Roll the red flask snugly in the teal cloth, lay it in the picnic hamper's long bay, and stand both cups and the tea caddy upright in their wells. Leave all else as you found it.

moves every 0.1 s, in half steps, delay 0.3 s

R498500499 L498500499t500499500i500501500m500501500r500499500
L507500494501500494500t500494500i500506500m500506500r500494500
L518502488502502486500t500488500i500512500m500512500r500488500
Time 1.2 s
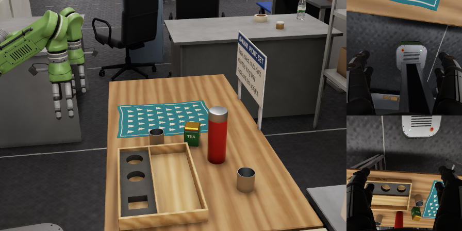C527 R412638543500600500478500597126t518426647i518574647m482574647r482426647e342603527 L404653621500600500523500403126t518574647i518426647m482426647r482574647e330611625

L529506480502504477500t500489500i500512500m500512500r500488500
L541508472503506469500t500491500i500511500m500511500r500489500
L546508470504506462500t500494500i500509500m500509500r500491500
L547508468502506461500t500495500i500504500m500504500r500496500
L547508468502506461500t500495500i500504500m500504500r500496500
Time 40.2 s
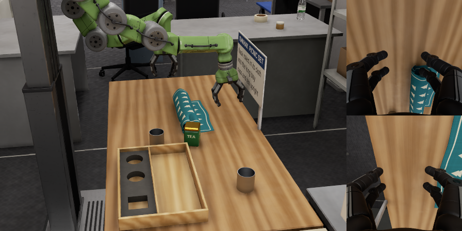C527 R557685649513599502402514489080t518452646i518548646m482548647r482452647e478605620 L486671698500600500599500511063t518539647i518460647m482460647r482540647e412629695

hold
hold
hold
hold
hold
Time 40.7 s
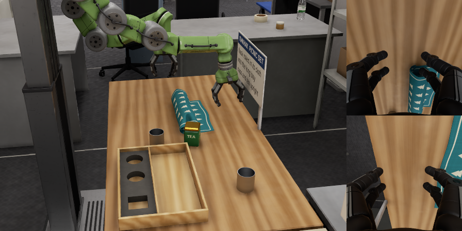C527 R557685649513599502402514489080t518452646i518548646m482548647r482452647e478605620 L486671698500600500599500511063t518539647i518460647m482460647r482540647e412629695

hold
hold
hold
R496492498
R495466498
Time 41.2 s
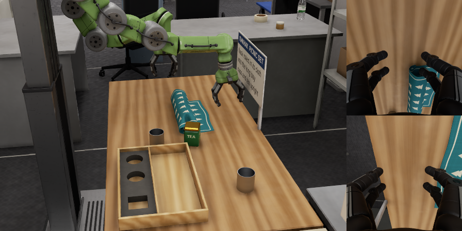C527 R557685649513599502402514489080t518452646i518548646m482548647r482452647e478605620 L486671698500600500599500511063t518539647i518460647m482460647r482540647e412629695

R484444497499500502500
R448452494498500504500
R411476489499500506500
R392492487499500506500e418558477
R389496488499500506500e418550477
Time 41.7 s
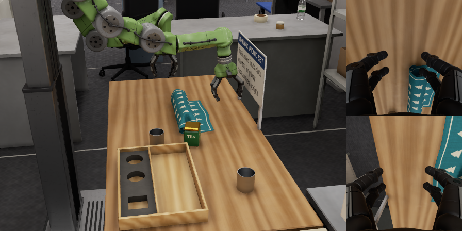C527 R555678649513599502402513489080t518452646i518548646m482548647r482452647e476607620 L486671698500600500599500511063t518539647i518460647m482460647r482540647e412629695

R389500488499502508500e418542477
R389502488499502508500
R389502488499500508500
R389500488
R389502490499500506500
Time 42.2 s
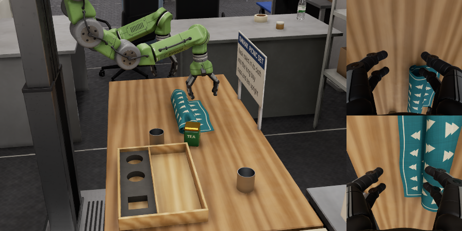C527 R526675645508600501401508490080t518452646i518548646m482548647r482452647e453621613 L486671698500600500599500511063t518539647i518460647m482460647r482540647e412629695

R389502488499500508500
R391500489499500508500
R396502489499500506500
R419514490498500505500
R446528494
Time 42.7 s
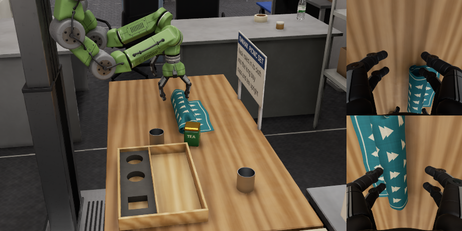C527 R496676642504600501401504490080t518452646i518548646m482548647r482452647e431627604 L486671698500600500599500511063t518539647i518460647m482460647r482540647e412629695

R473538497
R492542499501500503500
R502542501
R504536502
R500522500
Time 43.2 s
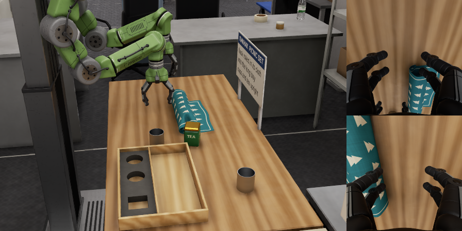C527 R481682640501600500401501490080t518452646i518548646m482548647r482452647e418628597 L486671698500600500599500511063t518539647i518460647m482460647r482540647e412629695

hold
hold
hold
R513494501
R526490501
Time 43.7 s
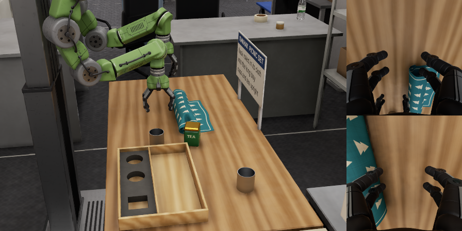C527 R482688640500600500401500490080t518452646i518548646m482548647r482452647e418630597 L486671698500600500599500511063t518539647i518460647m482460647r482540647e412629695

R528490501
R525490502
R528488501
R536484503
R550484505
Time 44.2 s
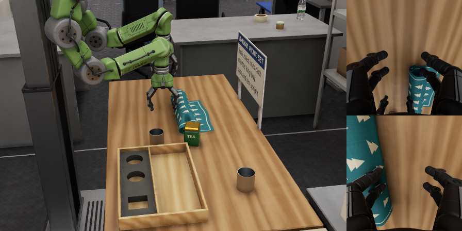C527 R487687641500600500401500490080t518452646i518548646m482548647r482452647e421630599 L486671698500600500599500511063t518539647i518460647m482460647r482540647e412629695

R563484506
R572490506
R577498508r500498500
R574508506t500499500
R568514504
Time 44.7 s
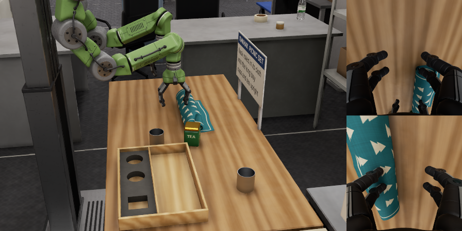C527 R500683642500600500401500490079t518453646i518548646m482548647r482454646e431628605 L486671698500600500599500511063t518539647i518460647m482460647r482540647e412629695

R554516502
R542516503
R553512504
R569502507
R563490506500500496500r500501500
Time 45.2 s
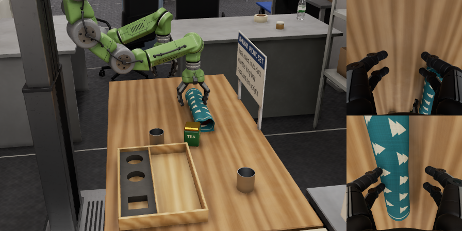C527 R519684645500600500401500490081t518451646i518548646m482548647r482451646e448624611 L486671698500600500599500511063t518539647i518460647m482460647r482540647e412629695

R550484505500498491500
R553482504500500489500
R565480507503500488500
R569486507503500488500
R570494505500500489500
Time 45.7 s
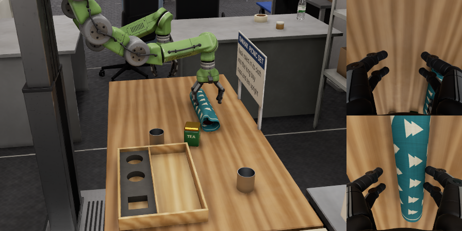C527 R534684646502600500401502489080t518452646i518548646m482548647r482452646e461618616 L486671698500600500599500511063t518539646i518460647m482460647r482540647e412629695

R559502504500500489500
R544506504502500490500
R522508501
hold
Ri500502500
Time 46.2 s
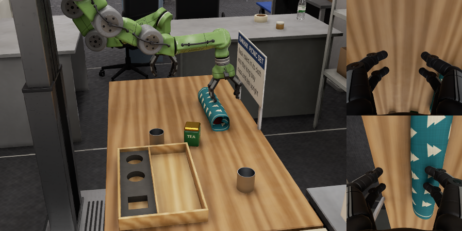C527 R553680648511599501401511489080t518452646i518547646m482548646r482452646e474609619 L486671698500600500599500511063t518539647i518460647m482460647r482540647e412629695

Rm500501500
R495504498i500503500
Ri500503501m500502500
hold
Ri500504501
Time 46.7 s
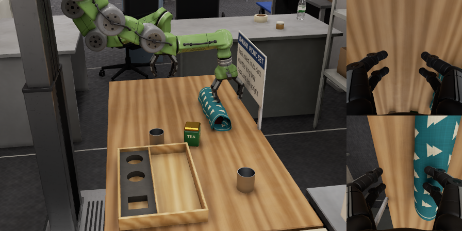C527 R556681649513599502401514489079t518452646i518546646m482547646r482452646e476607620 L486671698500600500599500511063t518539647i518460647m482460647r482540647e411629695

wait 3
Ri500504500
hold
Ri500505500
Rm500501501
hold
R492502499t500498500i500507500m500504500r500497500
R487484499501496498500t500495500i500510500m500507500r500495500
R476468500499492497500i500510499m500507499
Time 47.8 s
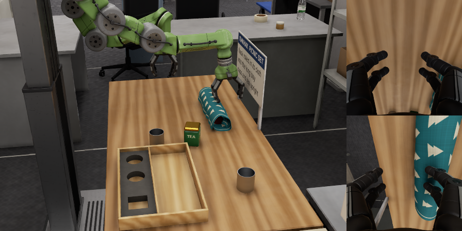C527 R556681649513599502401514489080t518452646i518548647m482548647r482452646e477607620 L486671698500600500599500511063t518539646i518460647m482460647r482540647e412629695

R445484495498492499500i500504500m500503500
R417516489500496500500i500498500m500499500
R423548490i500496500
R450564493
R477568497
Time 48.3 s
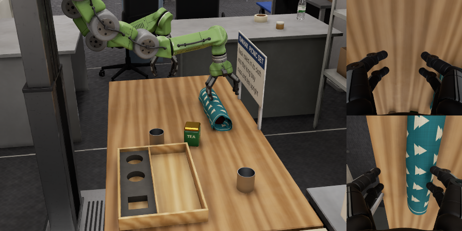C527 R548678648514599502402514485094t518447646i518557646m482555647r482447646e470612618 L486671698500600500599500511063t518539647i518460647m482460647r482540647e412629695

R495560498
R500534500
R498508499
hold
hold
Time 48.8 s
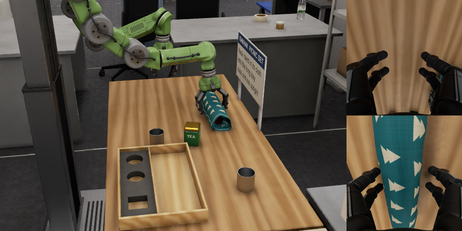C527 R540694647514599502402514485091t518447646i518554646m482553647r482447646e461620615 L486671698500600500599500511063t518539647i518460647m482460647r482540647e412629695

hold
hold
hold
hold
R499498497
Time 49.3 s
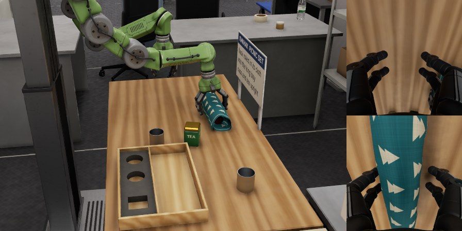C527 R539694647514599502402514485091t518447646i518554646m482553647r482447646e460620615 L486671698500600500599500511063t518539647i518460647m482460647r482540647e412629695

hold
hold
hold
R502502501500504500500t500505500i500494500m500495500r500506500
R505504502500506500500t500510500i500488500m500489500r500512500
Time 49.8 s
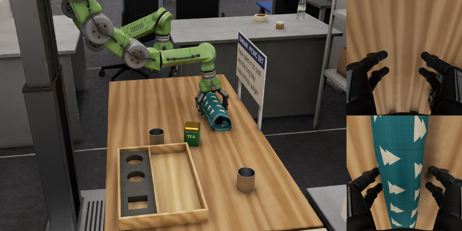C527 R540694647514599502402514485091t518447646i518554646m482553647r482447646e461620615 L486671698500600500599500511063t518539647i518460647m482460647r482540647e412629695

R505502502500504500500t500511500i500487500m500489500r500512500
Rt500508500i500487500m500488500r500512500
Rt500505500i500488500m500488500r500512500
Rt500504500i500489500m500488500r500511500
Rt500507500i500499500r500501500
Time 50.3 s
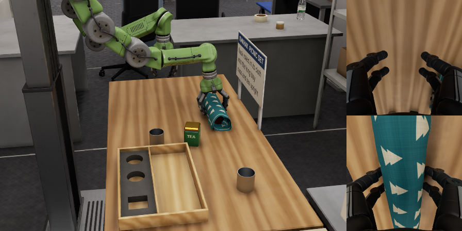C527 R541695647514599502402514488073t518455646i518544646m482545647r482456646e462619616 L486671698500600500599500511063t518539647i518460647m482460647r482540647e412629695

Rt500512500m500500499r500501500
Rt500506500i500491499m500491499r500510499
Rt500517497i500473494m500473494r500527495
Rt500528492i500456486m500457486r500541487
R496494498t500531491i500454484m500454484r500544485
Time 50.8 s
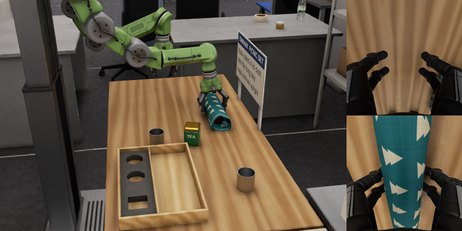C527 R541694647514599502402514488066t518460647i518542647m482541647r482459647e462619616 L486671698500600500599500511063t518539647i518460647m482460647r482540647e412629695

R498466499499500502500
R500432500t500531492r500544485
R500404500501500503500i500454484m500454484
R496392494
R485398474500500504500
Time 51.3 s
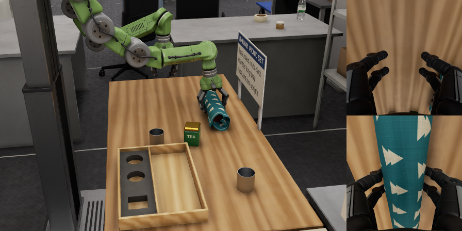C527 R541692647513599501402513488064t518460646i518540646m482540647r482460646e462619616 L486671698500600500599500511063t518539646i518460647m482460647r482540647e412629695

R471422448
R457456424499498506500
R447482407
R445496401498500504500
R444498401498500505500
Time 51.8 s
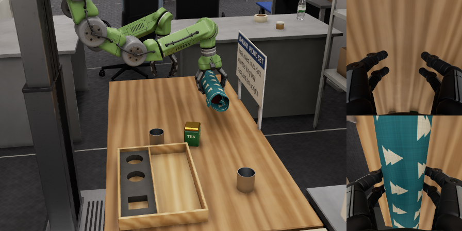C527 R538668642511599502401511488064t518460646i518540646m482540647r482460646e459617613 L486671698500600500599500511063t518539646i518460647m482460647r482540647e412629695

R445498401
R445498403498500504500
R445500403499500506500
R444500401
R444498401498500504500
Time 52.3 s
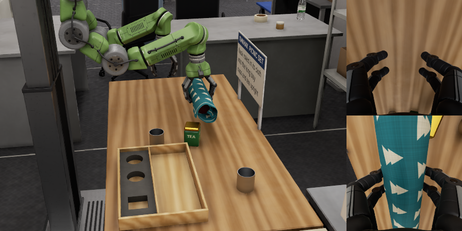C527 R522666613507600501401507487064t518460646i518540646m482540647r482460646e445622602 L486671698500600500599500511063t518539647i518460647m482460647r482540647e412629695

R443498402498498505500
R445498403
R444500401498500505500
R444500401
R447502408498500504500
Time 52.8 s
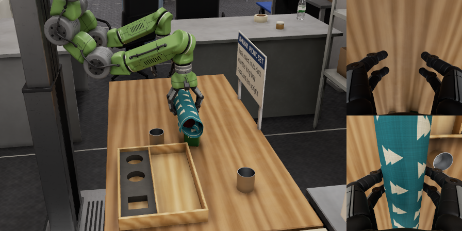C527 R507666586503600501401504486064t518460646i518540646m482540647r482460646e432622596 L486671698500600500599500511063t518539647i518460647m482460647r482540647e412629695

R459516429
R473528453497498503500
R486520478
hold
hold
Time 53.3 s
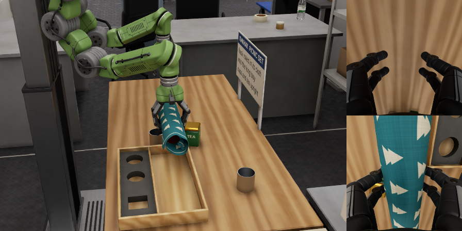C527 R495669564501600501401501486064t518460646i518540646m482540647r482460646e426621594 L486671698500600500599500511063t518539647i518460647m482460647r482540647e412629695

R497496501
hold
hold
R497498501
hold
hold
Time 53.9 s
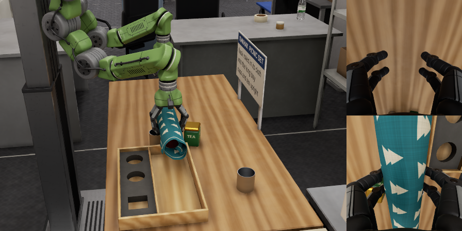C527 R494671562500600500401500485064t518460646i518540646m482540647r482460646e425622594 L486671698500600500599500511063t518539647i518460647m482460647r482540647e412629695

R497496501
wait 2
B500499500
hold
B500498500
B500497500
B500495500
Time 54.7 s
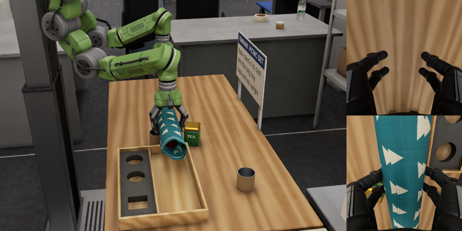C527 R494671562500600500401500485064t518460646i518540646m482540647r482460646e425622594 L486671698500600500599500511063t518539647i518460647m482460647r482540647e412629695

B500495500
B500494500
B500493500
B500492500
B500492500
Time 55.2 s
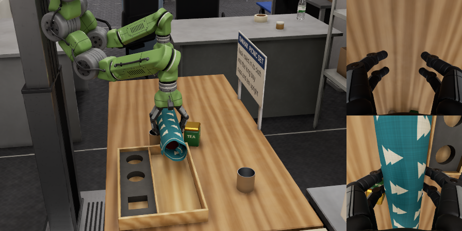C527 R494671560500600500401500485064t518460646i518540646m482540647r482460646e425622592 L486671696500600500599500511063t518539647i518460647m482460647r482540647e412629693

B500491500
B500490500
B501490500
B501490500
B500490500
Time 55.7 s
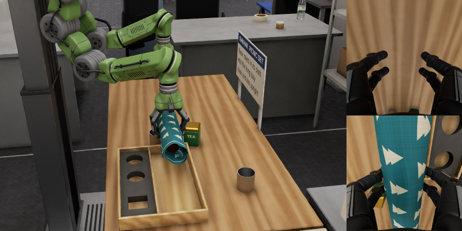C527 R495671555500600500401500485064t518460646i518540646m482540647r482460646e426622588 L487671691500600500599500511063t518539646i518460647m482460647r482540647e412629689

B500489500
B500489500
B500489500
B500490499
B500490499
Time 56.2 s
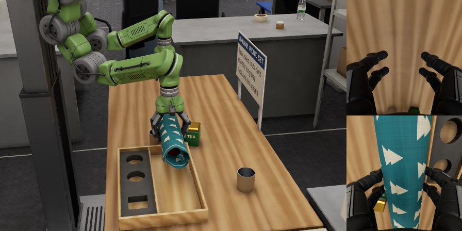C527 R495671549500600500401500485064t518460646i518540646m482540647r482460646e426622582 L488671686500600500599500511063t518539646i518460647m482460647r482540647e413629684

B500491500
B500491501
B500492500
B500493500
B500494500
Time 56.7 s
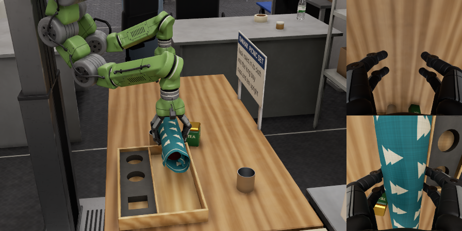C527 R496671544500600500401500485064t518460646i518540646m482540647r482460646e427622576 L488671680500600500599500511063t518539647i518460647m482460647r482540647e414629678

B500494500
B500495500
B500496500
B500497500
hold
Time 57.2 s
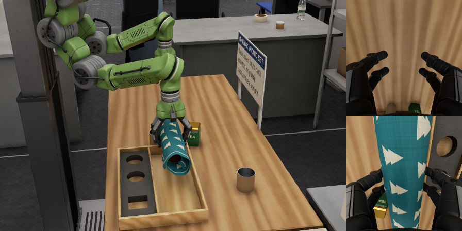C527 R496671540500600500401500485064t518460646i518540646m482540647r482460646e427622573 L489671676500600500599500511063t518539646i518460647m482460647r482540647e414629674

hold
B500499500
B500498500
B500497500
B500496500
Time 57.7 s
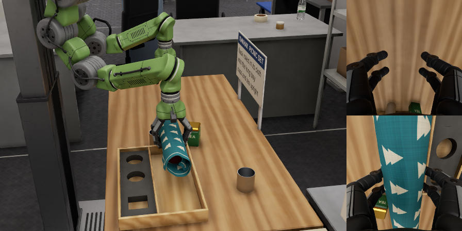C527 R496671539500600500401500485064t518460646i518540646m482540647r482460646e428622571 L489671675500600500599500511063t518539647i518460647m482460647r482540647e414629673

B501494500
B501493500
B500492500
B500492500
B500491500
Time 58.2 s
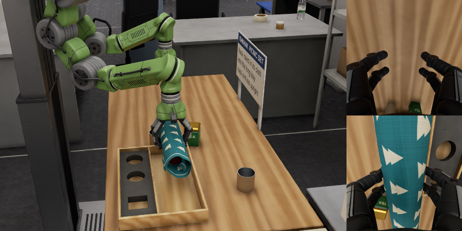C527 R497671537500600500401500485064t518460646i518540646m482540647r482460646e428622569 L489671673500600500599500511063t518539647i518460647m482460647r482540647e415629671

B500491499
B500490499
B500490500
B500490500
B500490500
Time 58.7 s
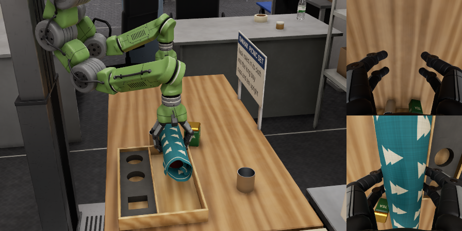C527 R497671532500600500401500485064t518460646i518540646m482540647r482460646e428622565 L490671668500600500599500510063t518539647i518460647m482460647r482540647e415629666

B500489500
B500490500
B500491500
B500492500
B500492500
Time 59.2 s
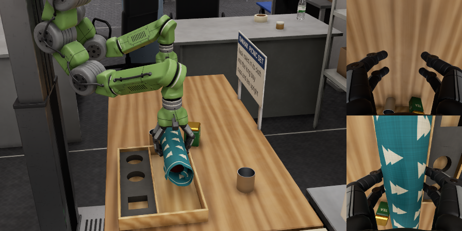C527 R498671527500600500401500485064t518460646i518540646m482540647r482460646e429622559 L490671663500600500599500511063t518539647i518460647m482460647r482540647e416629661

B501493500
B501494500
B500495500
B500497500
B500498500
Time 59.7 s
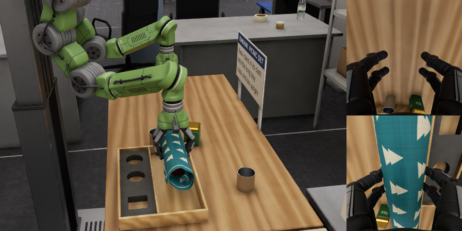C527 R498671522500600500401500485064t518460646i518540646m482540647r482460646e430622555 L491671659500600500599500511063t518539647i518460647m482460647r482540647e417629656

hold
hold
hold
R497524503500502500500
R497552503
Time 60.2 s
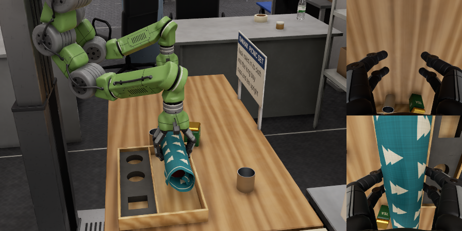C527 R499671521500600500401500485064t518460646i518540646m482540647r482460646e430622553 L491671657500600500599500511063t518539647i518460647m482460647r482540647e417629654

R497562503
R497560503
R497554501
R497546501
R497534501
